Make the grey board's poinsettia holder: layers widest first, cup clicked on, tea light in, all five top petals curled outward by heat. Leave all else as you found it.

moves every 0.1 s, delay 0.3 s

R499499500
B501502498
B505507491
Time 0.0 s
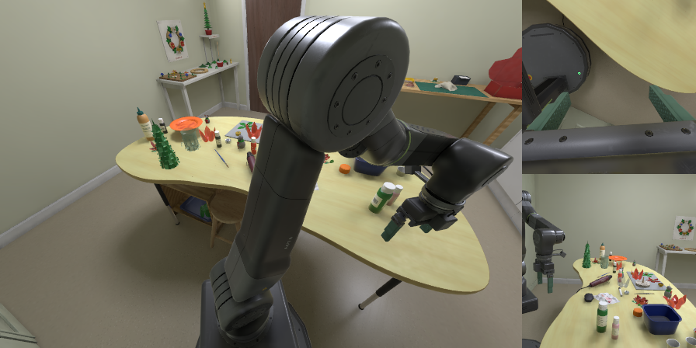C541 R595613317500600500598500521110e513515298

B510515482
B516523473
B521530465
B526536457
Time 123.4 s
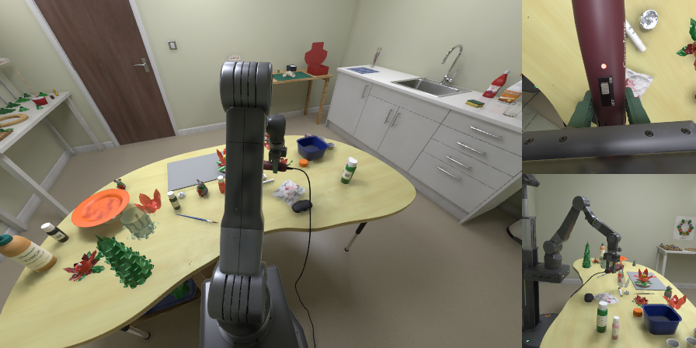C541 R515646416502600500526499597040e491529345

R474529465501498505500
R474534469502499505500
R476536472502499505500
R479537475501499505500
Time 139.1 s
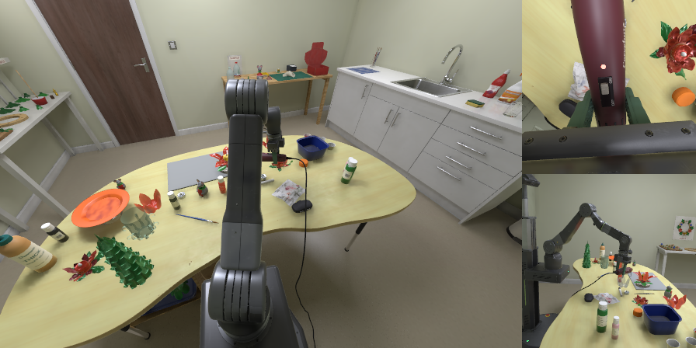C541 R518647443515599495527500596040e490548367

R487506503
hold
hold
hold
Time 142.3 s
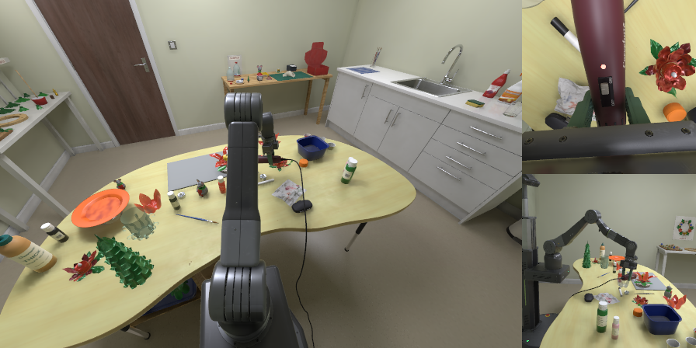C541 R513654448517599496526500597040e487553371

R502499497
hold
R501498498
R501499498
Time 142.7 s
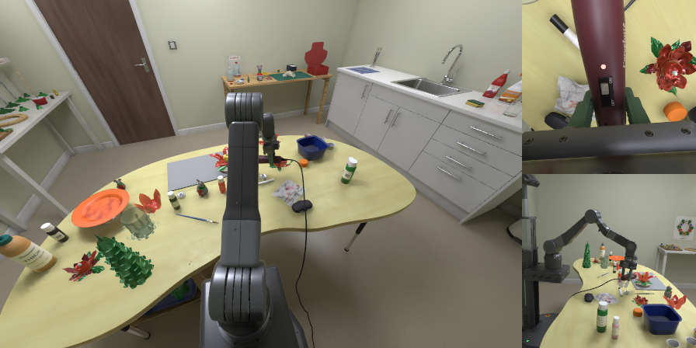C541 R515655448517599496526500597040e488553371

R501499498
R501499498
hold
R501499498
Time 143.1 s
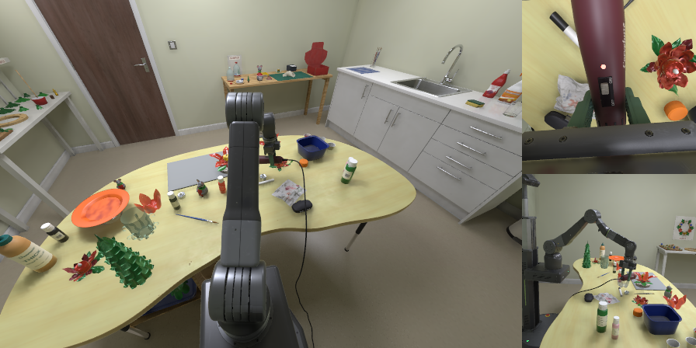C541 R515655447517599496526500597040e488552370

hold
hold
R500499499
hold
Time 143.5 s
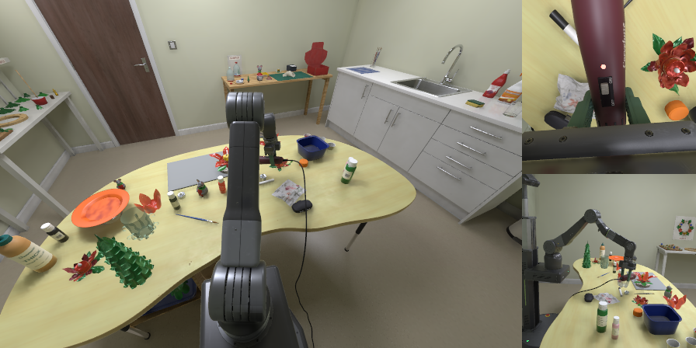C541 R516655447517599496526500597040e489552370

R500499498
R500499498
hold
R500499499
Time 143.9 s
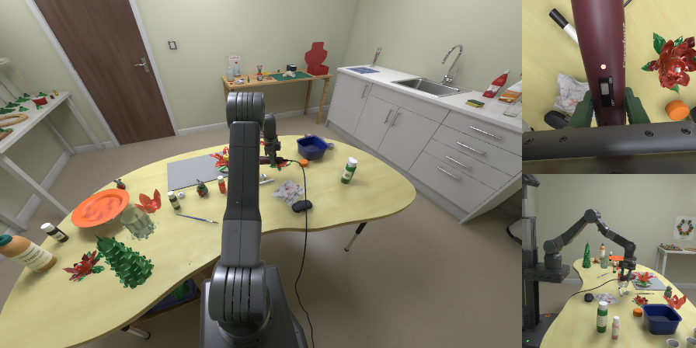C541 R516655447517599496526500597040e489552370

R500499498
R500499498
hold
hold
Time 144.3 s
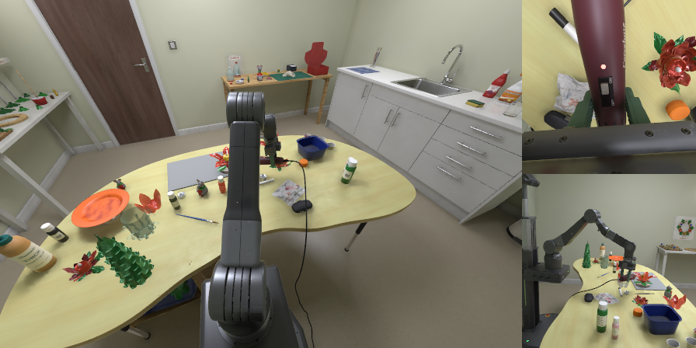C541 R516655447517599496526500597040e489552370

hold
hold
R503494511500500499500
R506490522499500498500
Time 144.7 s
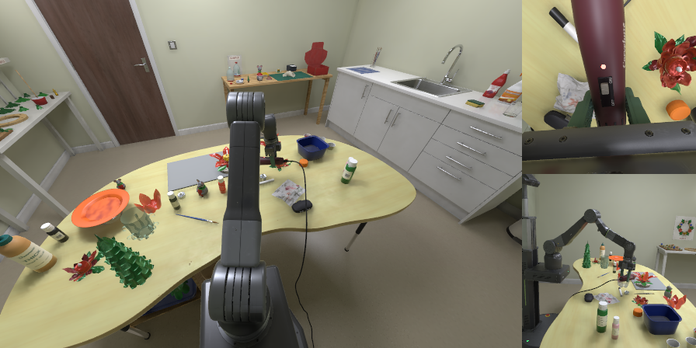C541 R516656446517599496526500597040e489552370

R503491527499500498500
R498493527
R491494525501499499500
R487496522
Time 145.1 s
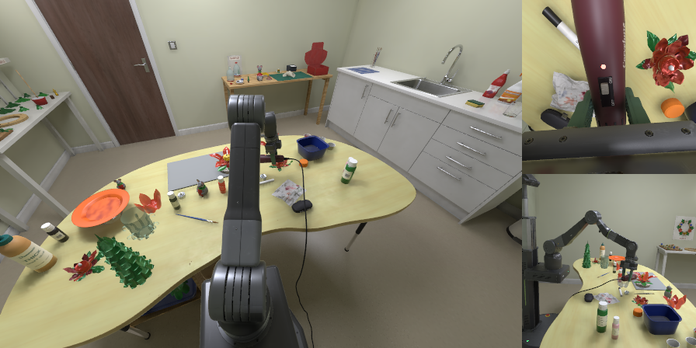C541 R518653453518598494526501597040e489558375

R489497513
R495498504
R498498500
hold
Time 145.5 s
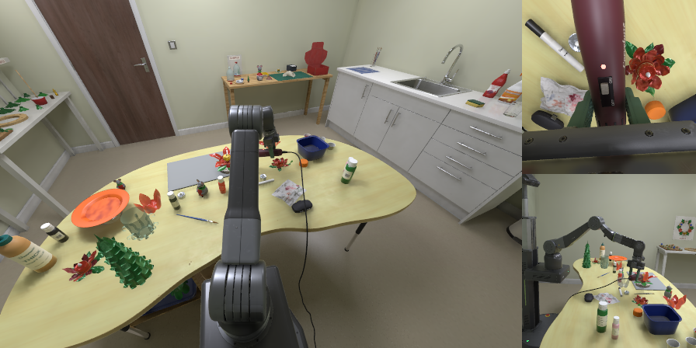C541 R514652463520598495526500597040e487566379

hold
hold
hold
hold
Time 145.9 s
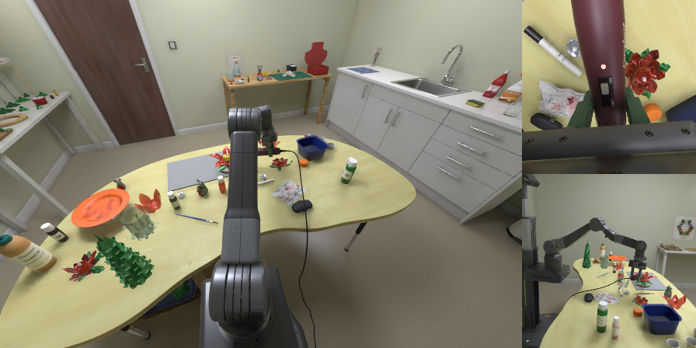C541 R514652464520598495526500597040e487566380

hold
hold
hold
hold
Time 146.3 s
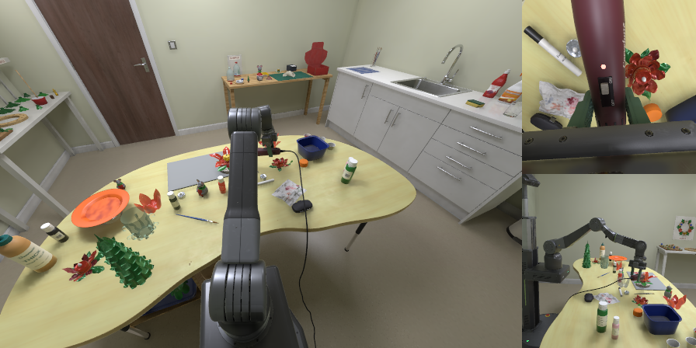C541 R514652463520598495526500597040e487566380

hold
hold
hold
hold
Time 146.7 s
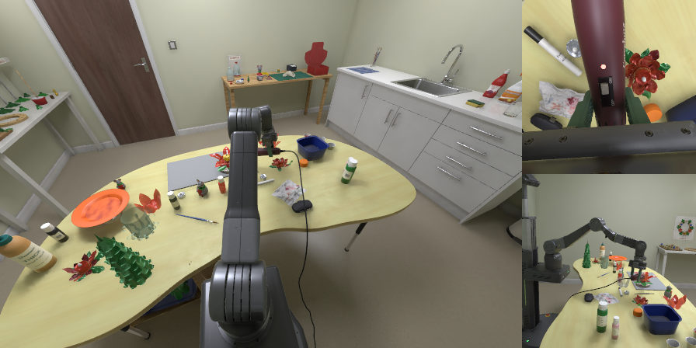C541 R514652463520598495526500597040e487566380

R501498499
hold
R502499499
R502499499
R502498499
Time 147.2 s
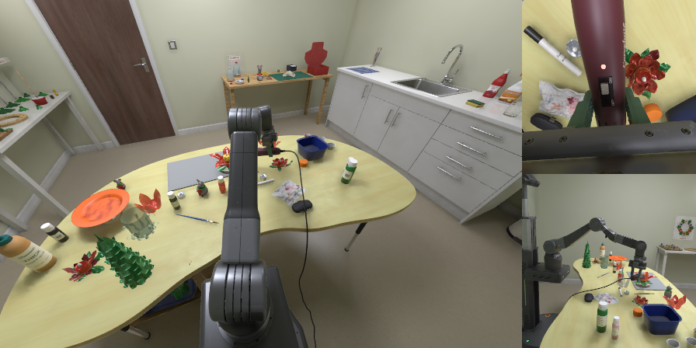C541 R514652463520598495526500597040e487566380

R502498499
hold
R502499499
hold
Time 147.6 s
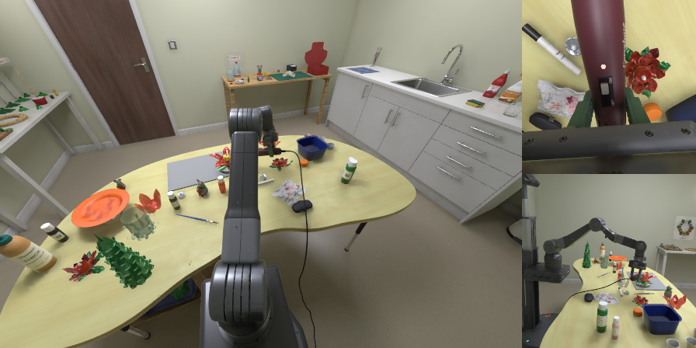C541 R515652463520598495526500597040e487566380

R502498499
R501498499
R502498499
hold
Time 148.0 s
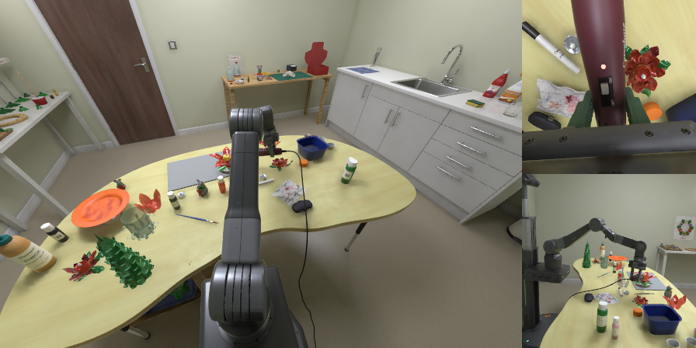C541 R516652463520598495526500597040e488567380

R501499500
R501499500
R502499499
R501498499
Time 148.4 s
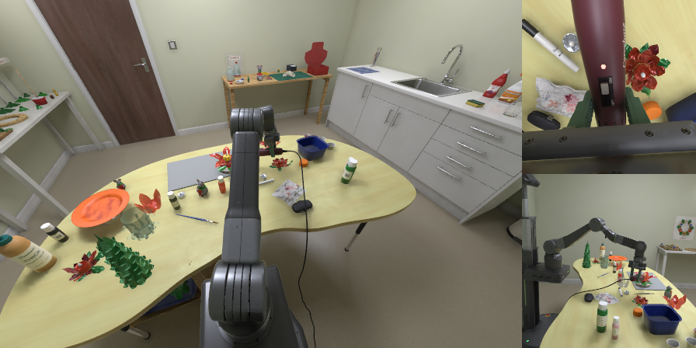C541 R517652464520598495526500597040e488567380

hold
R500498500
hold
R501499500
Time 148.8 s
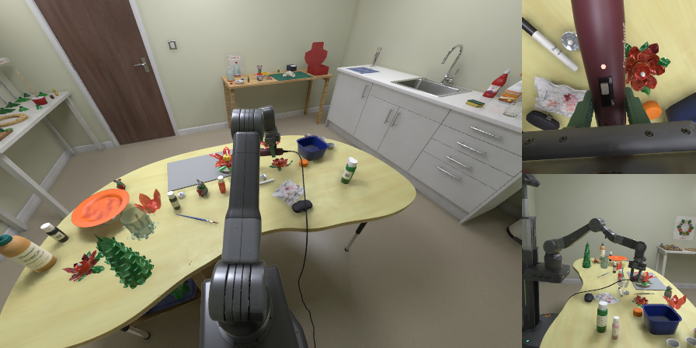C541 R517653464520598495526500597040e489567380

hold
hold
R500499499
hold
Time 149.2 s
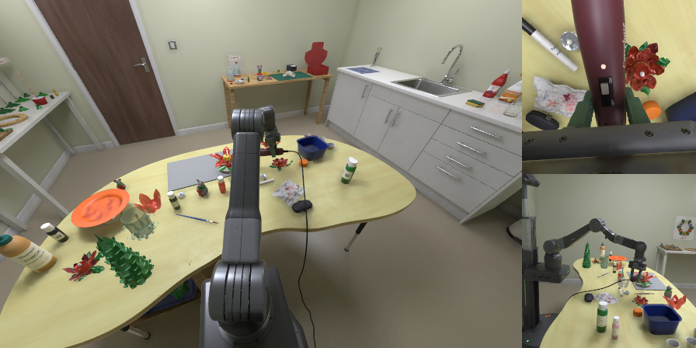C541 R518653464520598495526500597040e489568380

R500499500
R500499500
hold
R500499499
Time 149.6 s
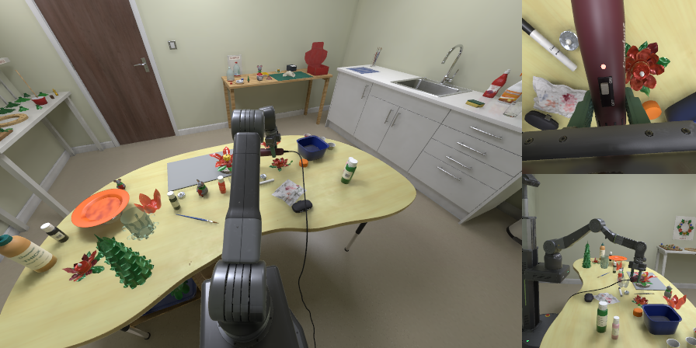C541 R518653464520598495526500597040e489568381

R500499499
hold
hold
R500498499
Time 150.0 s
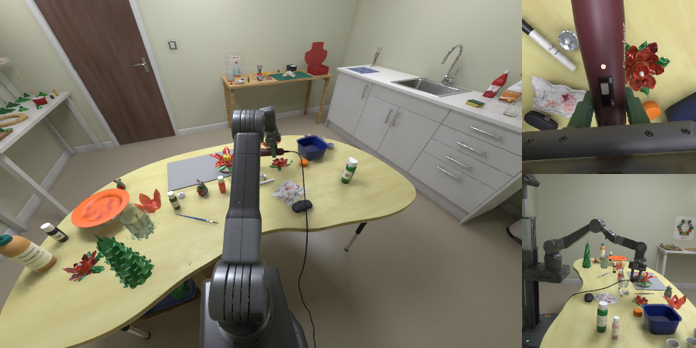C541 R518654464520598495526500597040e489568381

hold
hold
hold
R509492496
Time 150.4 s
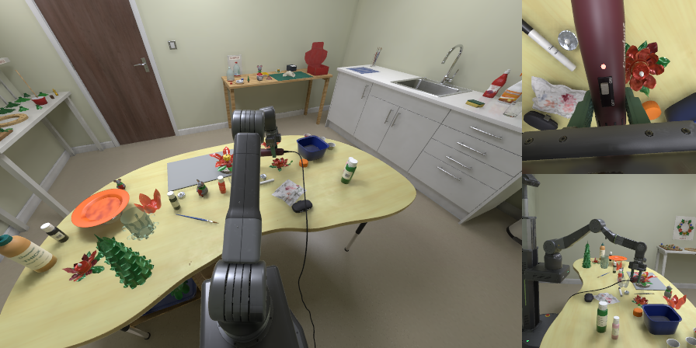C541 R519654464520598495526500597040e489568381

R517484491
R515478482501501502500
R506476474501501503500
R500476462501502504500
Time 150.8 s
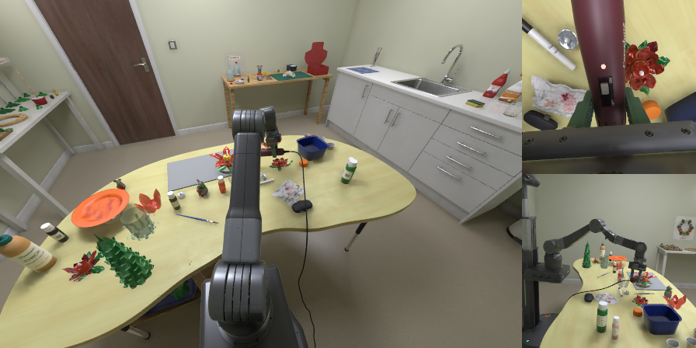C541 R521652463520598495526500597040e491566379

R496479453501504505500
R494486447502504506500
R491494446502504506500
R488501446501504506500
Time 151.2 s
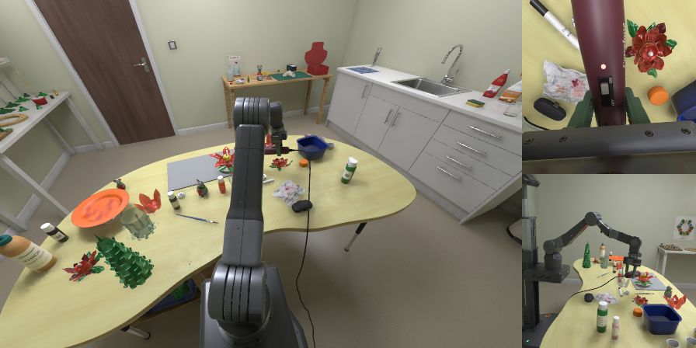C541 R524643451515599496528500596040e493549367

R485507447501504507500
R481512449502504507500
R478514451503504506500
R475517454502504506500
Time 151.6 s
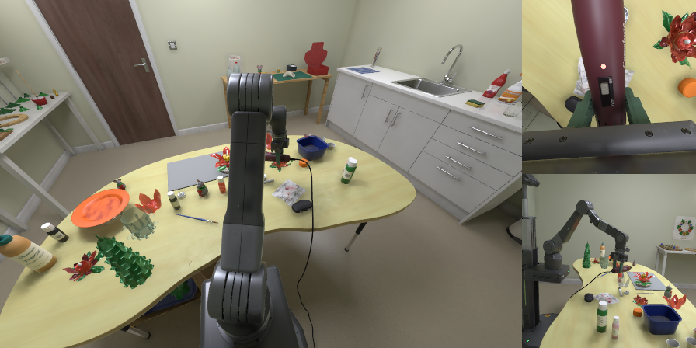C541 R520642428507600498534500594040e493534352

R473521457502504506500
R472526461502504505500
R472530463502503505500
R473533467502503505500
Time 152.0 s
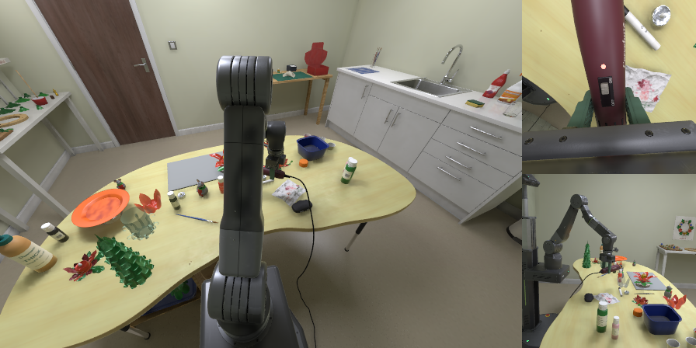C541 R511649408498600501540500592040e491527342

R475536470502503505500
R477539474502502504500
R481539478501502503500
R487533486501501502500
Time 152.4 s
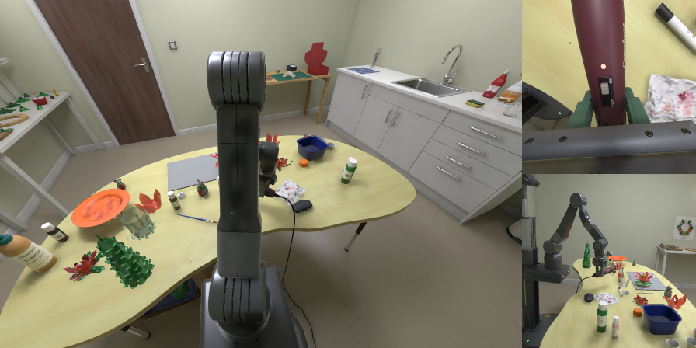C541 R499664393491600505545500589040e487528344

R494525493
R498517497
R500511498
R500504499
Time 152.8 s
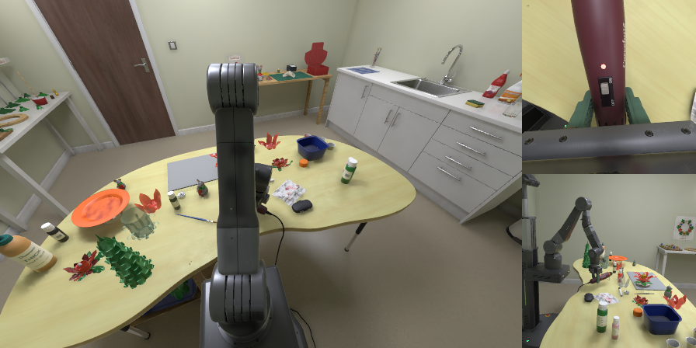C541 R492680386488599506547500588040e485535354

R500500499
hold
hold
hold
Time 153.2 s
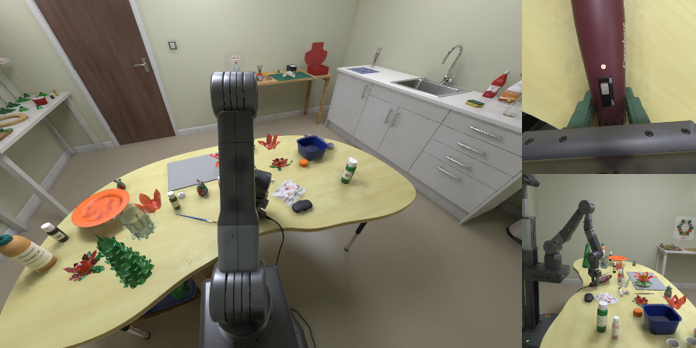C541 R492684385488599506547500588040e484537356

hold
R500500500500501500524
hold
hold
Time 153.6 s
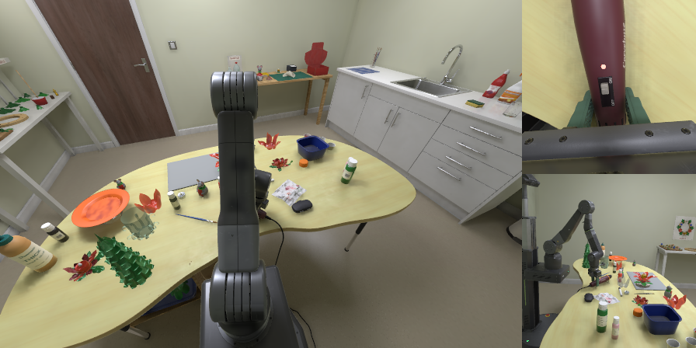C541 R492684385488599506547500588040e485537356

R500499499
hold
hold
R500497499
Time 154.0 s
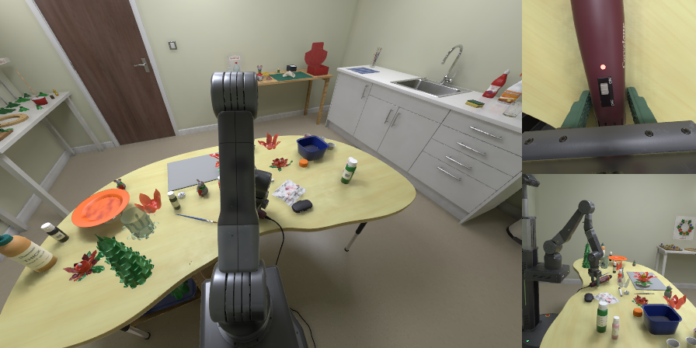C541 R492684386488599506547500588064e485537357

R501488498
R502477498
R502470498
R499468499500500500460
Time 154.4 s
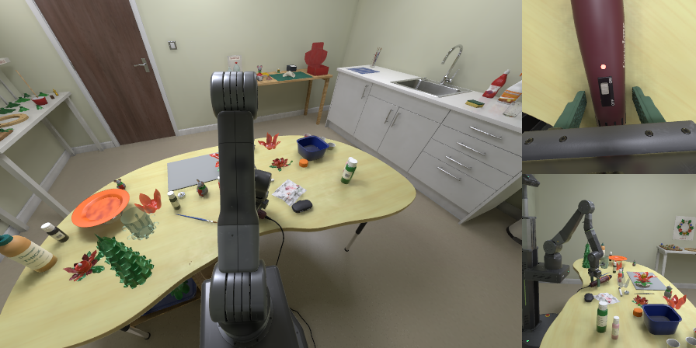C541 R492683385488599506547500588064e485536355

R493469503500500500460
R487473507500500500460
R486478507
R489483505
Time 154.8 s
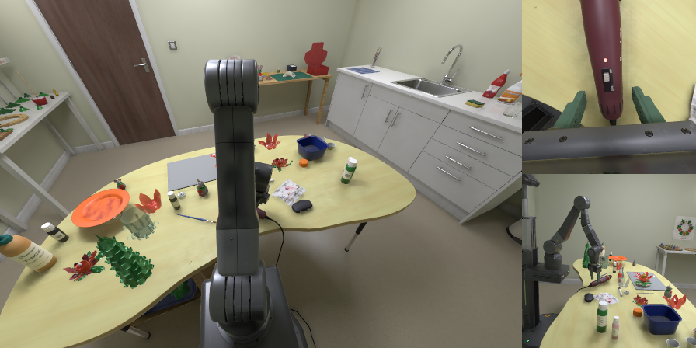C541 R492671385488599506548500588064e484527343

R494490502500500500460
R498497501500500500476
hold
R500500499
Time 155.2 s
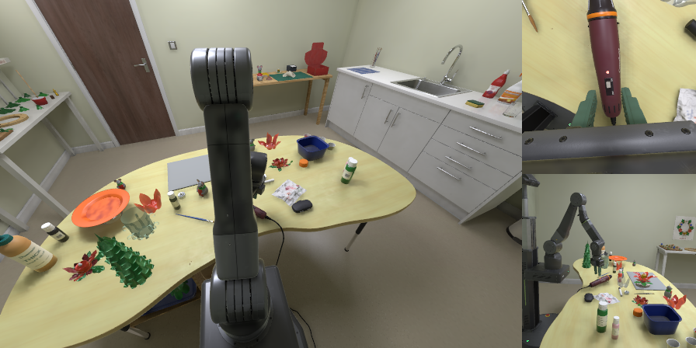C541 R487662388488599506547500588024e482524338

hold
hold
hold
hold
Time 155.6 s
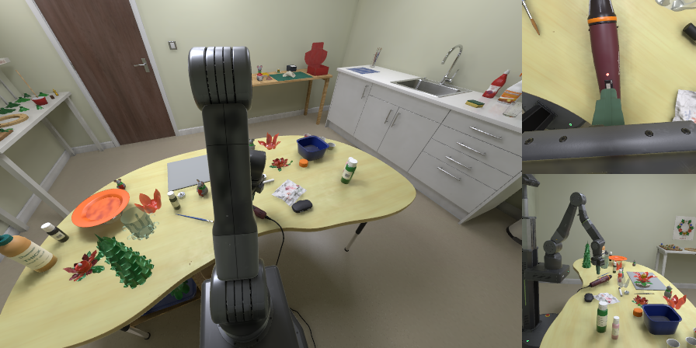C541 R487662388488599506547500588000e482524338

hold
R501500499
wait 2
R500501499
R500512499501499501500
R500522499
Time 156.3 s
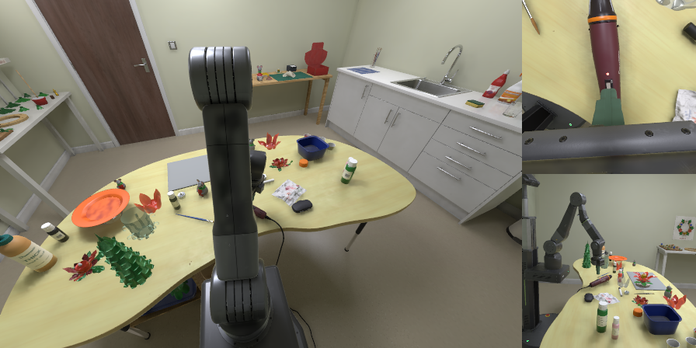C541 R487662388488599506547500588000e482524338

R500522499500499500500
R499516499
R499511499
R499508500
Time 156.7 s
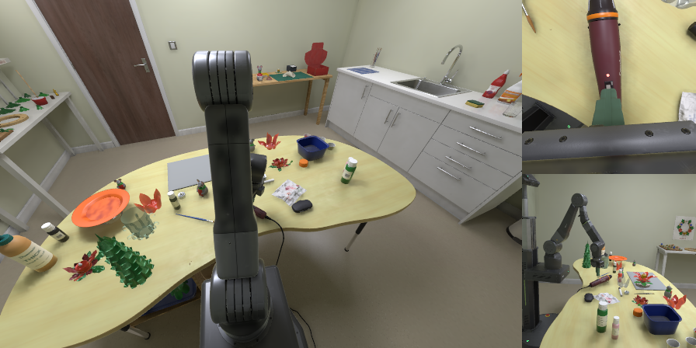C541 R487668388487599507547500588000e482528344

hold
hold
R501504499
R503505498
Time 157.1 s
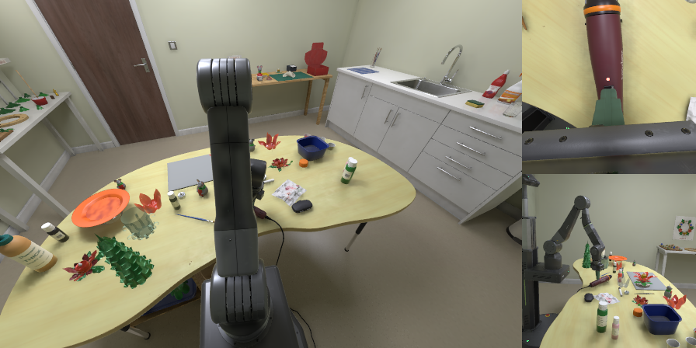C541 R487672388488599506546500589000e482530347

R505505497
R505506497
R504506497
R504506497
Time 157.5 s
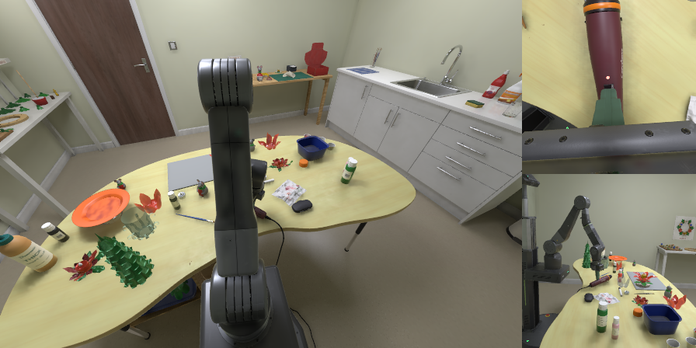C541 R488672388487599507546500589000e483530347

hold
R500504499
R501500499
R501494499500500500540
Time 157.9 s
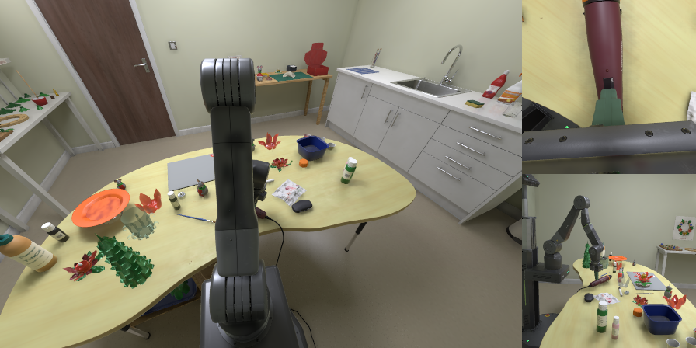C541 R490672387487599507546500589000e484530347

R501484499500500500540
R501475498500500500540
R501467499500500500540
R501464499500500500540
